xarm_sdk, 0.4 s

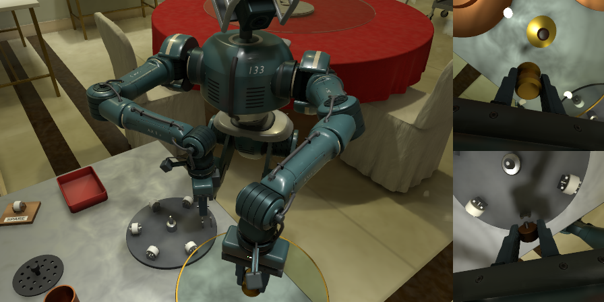R 422 14 821, 0 -1 -100, -89 -46 1, 27. L 628 206 880, 0 -2 -100, 0 -100 2, 34. Base. Camera 1018 291 1491, -76 -27 -60, -33 94 0
right.set_servo_cartesian([421.5, 13.8, 820.9, 179.7, -0.3, -62.9])
right.set_gripper_position(206)
left.set_servo_cartesian([627.8, 205.8, 880.1, 179.1, 0.2, -0.2])
left.set_gripper_position(261)
base.move(0.0, 0.0, 0.0)

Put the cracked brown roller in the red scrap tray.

right.set_servo_cartesian([421.6, -79.4, 833.0, 179.7, -0.2, -63.0])
right.set_gripper_position(108)
left.set_servo_cartesian([627.1, 205.2, 885.1, 179.2, 0.1, -0.2])
left.set_gripper_position(137)
base.move(-0.2, 0.1, 0.0)
